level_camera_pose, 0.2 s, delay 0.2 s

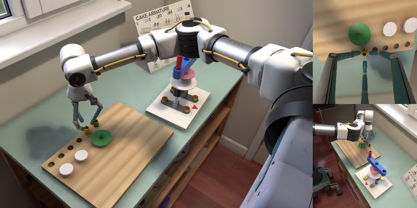R -222 749 667, 0 100 0, -96 0 -29, 34, tips 0 -23 199, 20 11 200, -20 11 200. Base. Camera 830, 5 69 73, 100 -7 0
R444687417500600500404500471034t500500500i500500500m500500500 B500500500

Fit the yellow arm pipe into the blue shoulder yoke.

R445690417500600500404500471034t500501500
